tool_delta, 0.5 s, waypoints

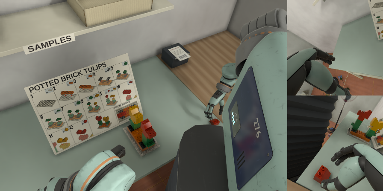R 362 822 616, 17 92 -35, -89 -1 -45, 45, tips 12 10 104, 20 68 105, 5 68 105. L -137 517 155, 0 100 0, 99 0 -16, 81, tips 13 10 103, 18 -89 104, 3 -90 105. Base. Camera 1630, 3 75 66, 100 -4 0

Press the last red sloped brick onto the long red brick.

R501500511500500502501t500500500i500500500m500500500 L500500500
